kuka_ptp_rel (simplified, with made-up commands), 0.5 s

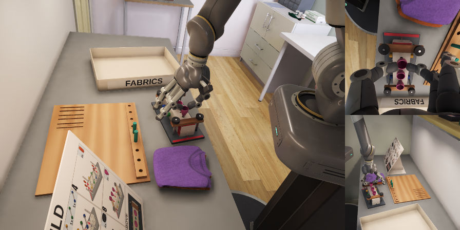R joints 5 21 -11 138 11 24 -73, 412 -90 98, 4 3 -100, 82 57 4, 18, tips 0 -23 158, 30 104 173, 0 19 161, -30 94 176. Torso joints 772. Camera 367 574 588, 10 -77 -62, -96 -23 14

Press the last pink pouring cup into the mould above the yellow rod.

PTP_REL {A1 0.80, A2 1.64, A3 0.45, A4 0.03, A5 3.55, A6 -1.76, A7 -2.93}
GRIP(3.1)
